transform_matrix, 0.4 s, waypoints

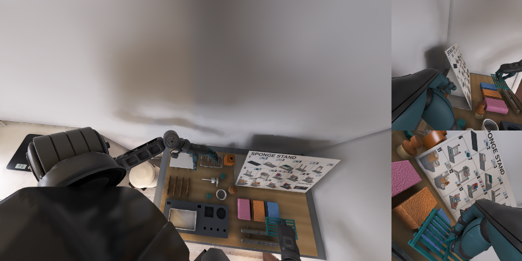R 399 -372 111, 38 -27 -88, 70 71 8, 1, tips 15 38 124, 23 53 126, 6 54 125, -10 42 56. L 297 88 211, -15 -67 -73, -92 36 -15, 96, tips 15 12 123, 21 -106 124, 4 -106 125, -13 -107 122. Base. Camera 197 45 886, 25 30 -92, 77 -64 0
right matrix: -0.604 0.700 0.381 0.399 0.651 0.709 -0.271 -0.372 -0.460 0.084 -0.884 0.111; gripper: 0.001; thumb: 0.015 0.038 0.124; index: 0.023 0.053 0.126; middle: 0.006 0.054 0.125; ring: -0.010 0.042 0.056
left matrix: -0.361 -0.921 -0.147 0.297 -0.649 0.362 -0.669 0.088 0.669 -0.146 -0.729 0.211; gripper: 0.096; thumb: 0.015 0.012 0.123; index: 0.021 -0.106 0.124; middle: 0.004 -0.106 0.125; ring: -0.013 -0.107 0.122
base: 0.000 0.000 0.000

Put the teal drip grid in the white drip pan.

right matrix: -0.542 0.760 0.360 0.309 0.695 0.645 -0.316 -0.301 -0.472 0.079 -0.878 0.126; gripper: 0.000; thumb: 0.018 0.060 0.116; index: 0.021 0.041 0.121; middle: 0.005 0.045 0.120
left matrix: -0.361 -0.921 -0.146 0.297 -0.650 0.361 -0.669 0.087 0.669 -0.147 -0.729 0.211
base: -0.001 0.001 0.000
